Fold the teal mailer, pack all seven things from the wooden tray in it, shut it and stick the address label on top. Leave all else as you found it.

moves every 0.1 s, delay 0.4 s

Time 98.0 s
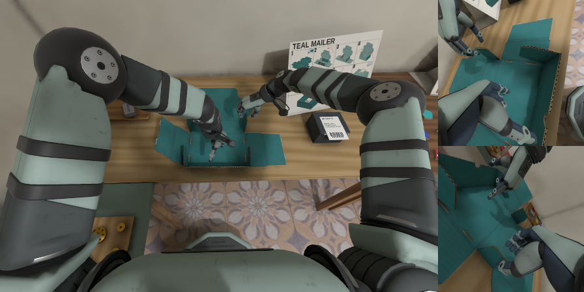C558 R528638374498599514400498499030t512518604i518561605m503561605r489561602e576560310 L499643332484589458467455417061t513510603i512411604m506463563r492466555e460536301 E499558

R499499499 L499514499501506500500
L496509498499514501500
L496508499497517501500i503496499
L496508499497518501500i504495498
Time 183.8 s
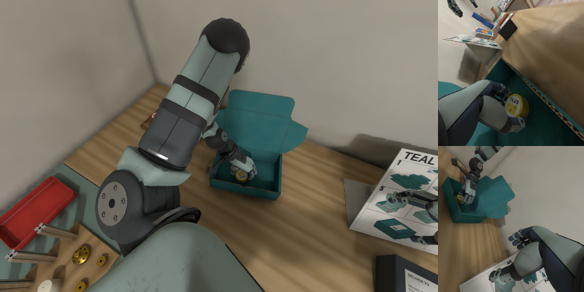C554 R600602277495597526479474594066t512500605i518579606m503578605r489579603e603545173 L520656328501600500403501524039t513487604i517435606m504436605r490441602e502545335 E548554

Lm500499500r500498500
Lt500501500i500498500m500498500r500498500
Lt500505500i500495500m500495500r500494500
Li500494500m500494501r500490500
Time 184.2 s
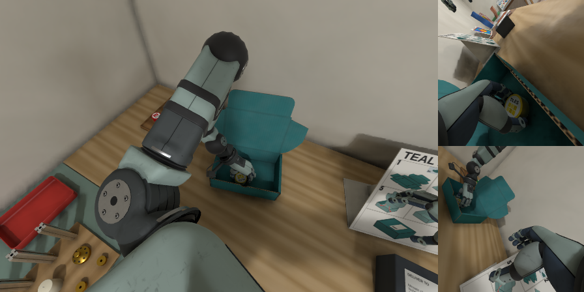C554 R600602277495597526479474594066t512500605i518579606m503578605r489579603e603545173 L521658328501600500403501524042t513489605i518434606m503435605r490439602e502546336 E548554

Lt500504500r500490500
Lm500497500
hold
hold
hold
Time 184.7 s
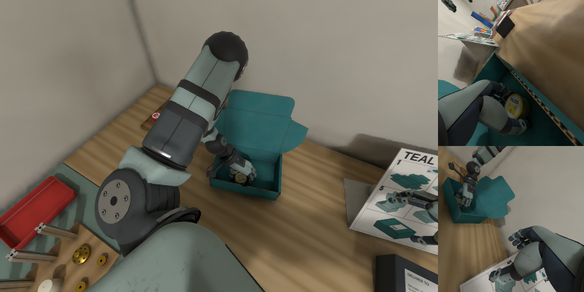C554 R600602277495597526479474594066t512500605i518579606m503578605r489579603e603545173 L521658328501600500403501524053t512493605i518428606m503429605r490429602e502546336 E548554

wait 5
L499476499
L499454499
L498447499500499500500e494451471
L493454501500498500500e491459472
L479470508500493500500e481474488
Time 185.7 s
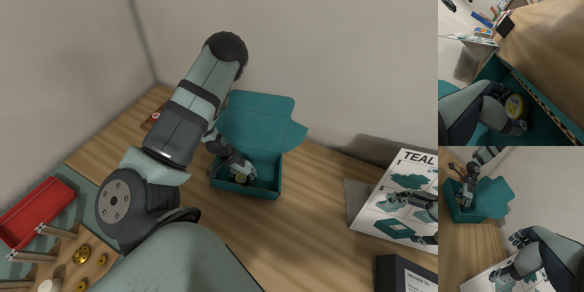C554 R600602277495597526479474594066t512500605i518579606m503578605r489579603e603545173 L520654328501600500403501523054t513494605i518427606m503428605r490427602e501542334 E548554

L463487515500488500500
L454498520499485500500
L450502521499483500500
L449502520500482500500
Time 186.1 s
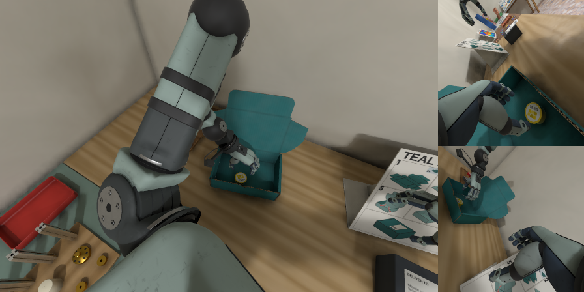C554 R600602277495596526479474594066t512500605i518579606m503578605r489579603e603545174 L518636329501600500402501520054t513494605i518427606m503427605r490427602e495524325 E548554

L451502519501483500500
L452503520500483501500
L453503521500483501500
L458502523500483500500
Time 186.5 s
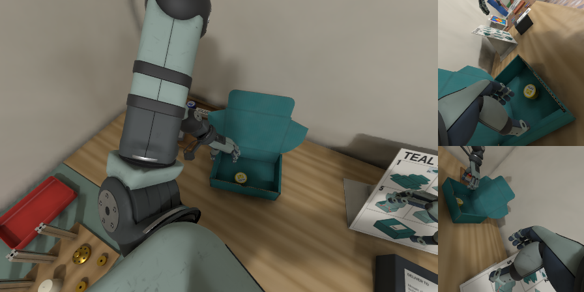C554 R600602277495597526479474594066t512500605i518579606m503578605r489579603e603545173 L496635338501600500400501493054t513494605i518427606m503427605r490427602e478525331 E548554

L464502526500483500500t500498500i499501500m500502500r500502500
L473503530500483501500t500495500i499504500m500505500r500505500
L482503533500483501500t500495500i500504500
L491502537500483500500t500495500i500504500m500504500r500504500
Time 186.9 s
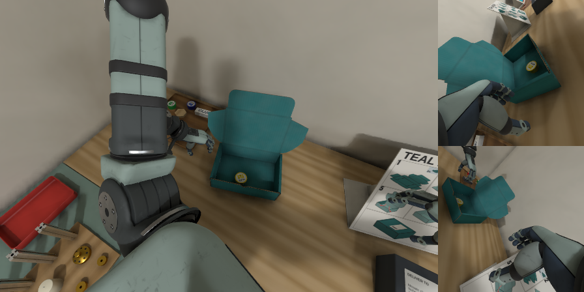C554 R601602277495597526479474594066t512500605i518579606m503578605r489579603e603545173 L475636348501600500405501467054t513494605i518427606m503427605r490427602e463527335 E548554

L500502541501483500500t500498500i500501500m500501500
L508502545501483501500t500494500i500503500m500502500
L513502547500483501500t500501500i500500499m500500501
L517502549500482500500t500495500i500504500m500502500
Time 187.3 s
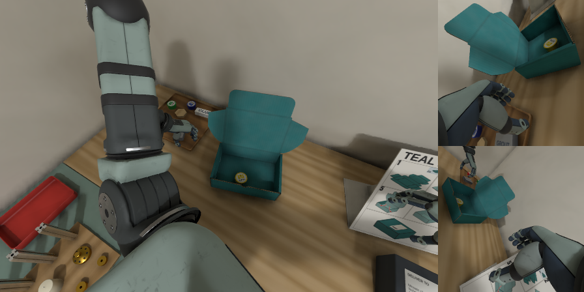C554 R601602277495597526479474594066t512500605i518579606m503578605r489579603e604545174 L467637363501600500417500444045t513489605i518431606m503432605r490432602e459530336 E548554

L518502548501482500500t500501500i500501500m500501500
L518502548501483500500t500501500
L517501549500483500500
L517501549500482501500
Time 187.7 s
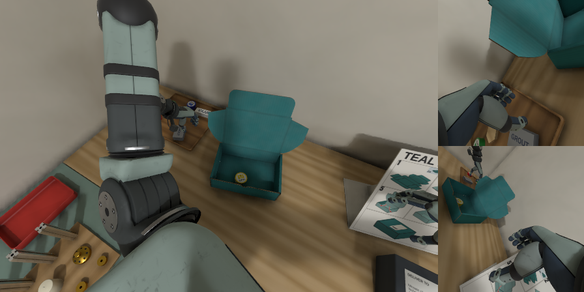C554 R601602277495597526479474594066t512500605i518579606m503578605r489579603e603545173 L472639384501600500435500424041t513486605i518433605m503433606r490433602e465532338 E548554

L517502546501483501500
L510501527501490500500
hold
L499499498
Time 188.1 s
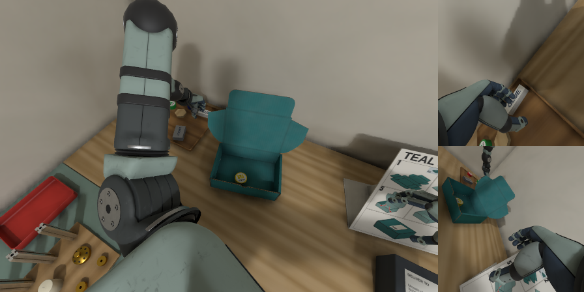C554 R600602277495597526479474594066t512500605i518579606m503578605r489579603e603545173 L479639403501600500454500411040t513487605i518434605m503434605r490433602e473538342 E548554

hold
hold
hold
hold
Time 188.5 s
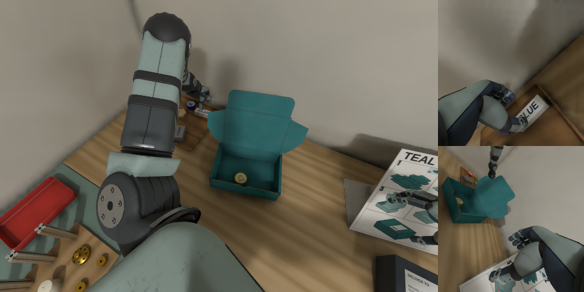C554 R600602277495597526479474594066t512500605i518579606m503578605r489579603e603545173 L482640413501600501465501406041t513487605i518434605m503434605r490433602e475541343 E548554

L500500499
hold
hold
hold
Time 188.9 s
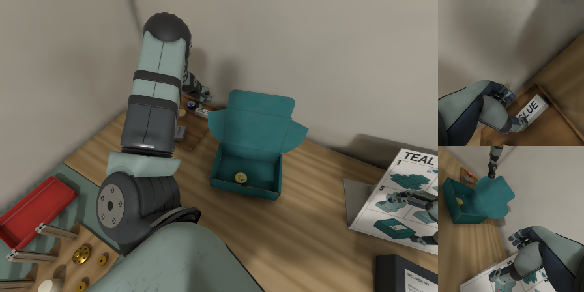C554 R600602277495597526479474594066t512500605i518579606m503578605r489579603e603545173 L483640413500600501465501406041t513487605i518434605m503434605r490433602e475541343 E548554

L500519505500503500500
L500538511500505500500t500498500i500502500m500502500r500502500
L498539509t500495500i500505500m500505500r500505500
L498529504500501500500i500505500m500505500
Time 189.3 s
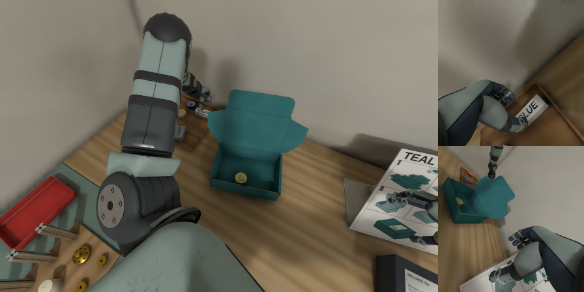C554 R600602277495597526479474594066t512500605i518579606m503578605r489579603e603545173 L483640413500600501465501406041t513487605i518434605m503434605r490433602e475541343 E548554

L500515500t500499500i500505500m500505500r500505500
L500504498t500502500i500505500m500505500r500505500
L500500498t500497500i500501500m500501500r500505500
Lt501491498i500503499m500501499
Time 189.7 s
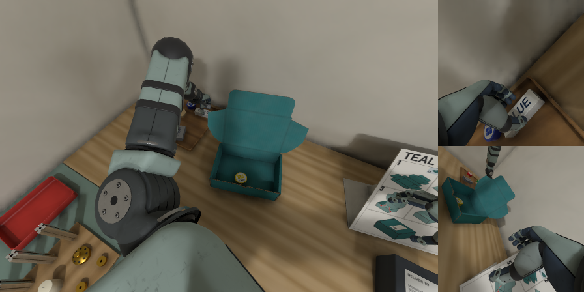C554 R600602277495597525479474594066t512500605i518579606m503578605r489579603e603545173 L483657416500600500461500408032t513483605i517439605m504439605r490438602e474556348 E548554

L500500499t500497500i500502500m500502500
L500500499t500497500m500502500r500504500
L499500499t500492499i500506499m500503500r500501500
Lt501486497i500508498m500504499r500502500
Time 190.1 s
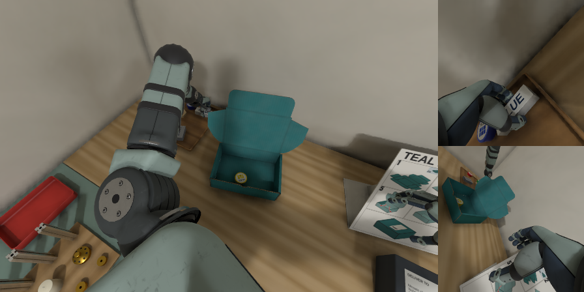C554 R600602277495597526479474594066t512500605i518579606m503578605r489579603e603545173 L483657417500600500461500408028t513481604i518441605m504441605r490442602e474557349 E548554

Lt501486497i500508498r500502499
Lt501485496i500509497m500505498
L499497499i500509498
L499479498500501500500
L499459496501502500500t500485496
L495456485501505500500
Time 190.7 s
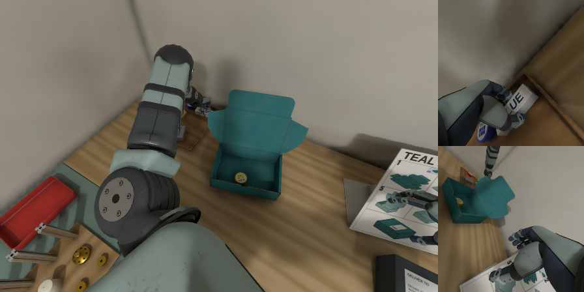C554 R600602277495597526479474594066t512500605i518579606m503578605r489579603e603545173 L483657417500600500461500408026t513481605i518443605m503443605r490444602e474558349 E548554

L488466473500509500500
L482475464500513500500
L478481459500516500500
L477484456499517499500
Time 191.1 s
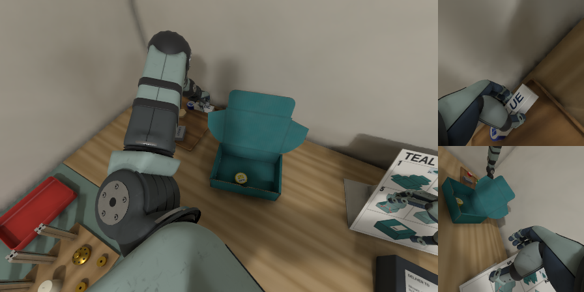C554 R600602277495597526479474594066t512500605i518579606m503578605r489579603e603545173 L481644414500600501457501410026t513481604i518443605m503443605r490444602e473546345 E548554

L477484455499516499500
L477484455500516500500
L478484455500517500500
L482485456500518500500
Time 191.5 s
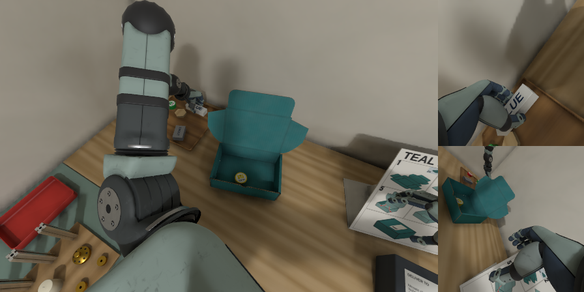C554 R600602277495597526479474594066t512500605i518579606m503578605r489579603e603545173 L473635397500600501438501421026t513481604i518443605m503443605r490444602e466534340 E548554

L487487458499518500500
L496490462499517500500
L504493465500517500500
L513497468500517500500
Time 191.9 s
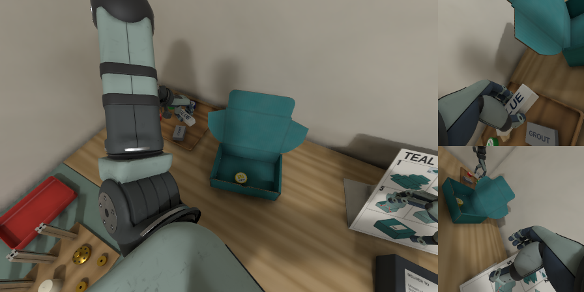C554 R601602277495597526479474594066t512500605i518579606m503578605r489579603e603545173 L463629378500600501421501439026t513481604i518443605m503443605r490444602e461527335 E548554

L521499471499517500500
L531502474499517500500
L538505476500517500500e529501501
L543507478500517500500
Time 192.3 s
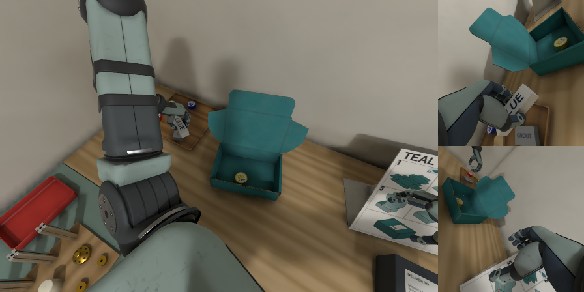C554 R601602277495597526479474594066t512500605i518579606m503578605r489579603e604545174 L465626363500600501408501461026t513481604i518443605m503443605r490444602e462524332 E548554

L546508480500517500500
L546508480500517500500
L546508479500517499500t499485497
L544509480500516499500
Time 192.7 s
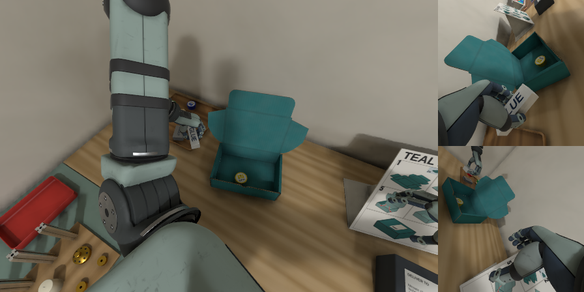C554 R601602277495597526479474594066t512500605i518579606m503578605r489579603e603545173 L484629351500600500401500489026t513481604i518443605m503443605r490444602e473524332 E548554

L541512482500515500500
L530523487500511500500
L517535493500506500500t500486497i499508498m500504499
L507544497t500488497i499507498r500501500e512540521
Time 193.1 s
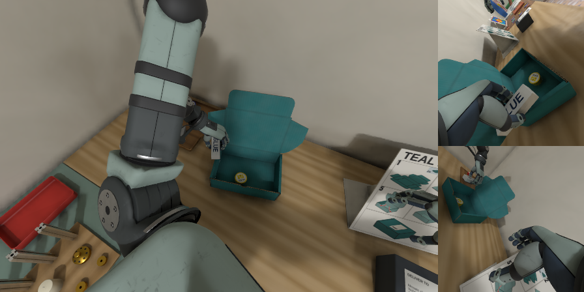C554 R600602277495597526479474594066t512500605i518579606m503578605r489579603e603545173 L502632344501600500401501512026t512481605i518443605m503443605r490444602e487526330 E548554

L500546499t500489497m500503499
L498535500
L499522500t500492499i500505499m500502500
L499509499t500497500i500501500m500501500r500501500
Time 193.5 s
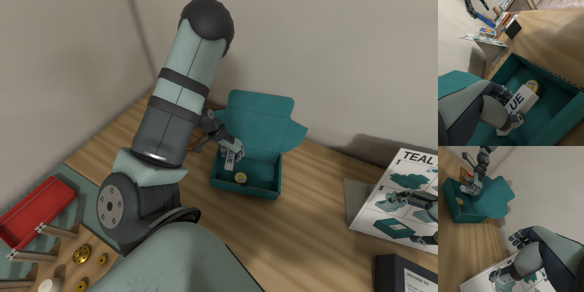C554 R600602277495597526479474594066t512500605i518579606m503578605r489579603e603545173 L511649340500600500403500523026t512481605i517443605m503443605r490443602e495538335 E548554

Lt500500501i500499500m500499500r500499500
L500499499t501500500
Lt500500499i500499500m500499500r500498500
Lt500501499i500499500m500499500
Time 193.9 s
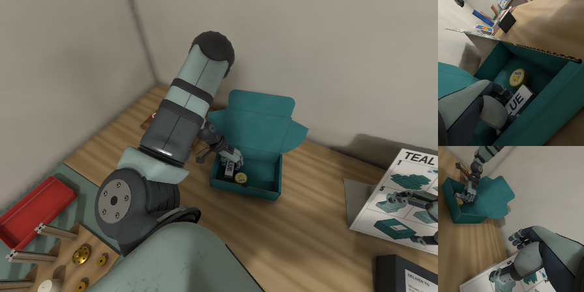C554 R600602277495597526479474594066t512500605i518579606m503578605r489579603e603545173 L511658340500600500403500523027t512482605i517443605m503443605r490443602e496548340 E548554

Lt500503500i500497500m500497500r500497500
Lt500505500i500494500m500494500r500493500
Lt500503500r500494500
Lt500501500
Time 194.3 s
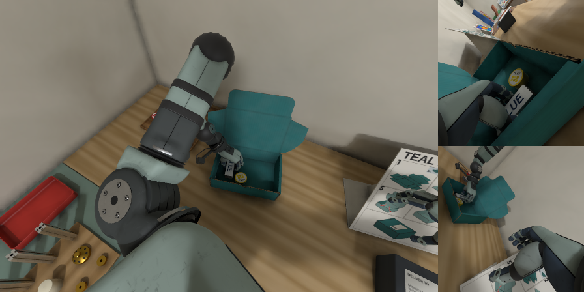C554 R600602277495597526479474594066t512500605i518579606m503578605r489579603e603545173 L511658340500600500403500523030t512484604i517441605m503441605r490441602e496548340 E548554

Lt500499500
hold
hold
hold
